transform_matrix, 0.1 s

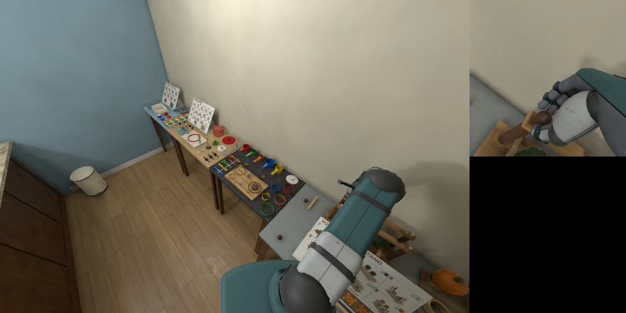R 497 -548 231, 1 1 -100, 60 -80 0, 25, tips 15 27 124, 24 67 125, 6 67 125. Base. Camera 23 166 1033, 73 -6 -68, -8 -100 0
matrix: 0.803 0.595 0.006 0.497 0.595 -0.803 0.009 -0.548 0.010 -0.003 -1.000 0.231; gripper: 0.025; thumb: 0.015 0.027 0.124; index: 0.024 0.067 0.125; middle: 0.006 0.067 0.125
base: 0.000 0.000 0.000

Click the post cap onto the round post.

matrix: 0.803 0.596 0.006 0.497 0.595 -0.803 0.009 -0.548 0.011 -0.004 -1.000 0.231; gripper: 0.016; thumb: 0.015 0.032 0.124; index: 0.024 0.062 0.125; middle: 0.006 0.062 0.125
